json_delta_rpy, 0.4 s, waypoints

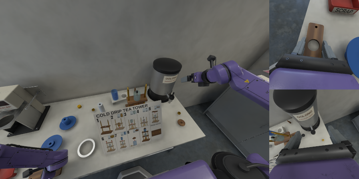R 474 -466 379, 68 -15 -72, -22 -98 -1, 94. L 292 472 20, -5 70 -71, 100 8 0, 56. Base. Camera 129 -20 731, 69 -18 -70, -25 -97 0

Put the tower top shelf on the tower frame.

{"right": {"position": {"x": 0.0, "y": -0.1, "z": 0.0}}, "left": {"position": {"x": 2.0, "y": -18.1, "z": 47.1}, "rotation": {"roll": 2.1, "pitch": 0.2, "yaw": -0.5}, "grip": 0.49}}
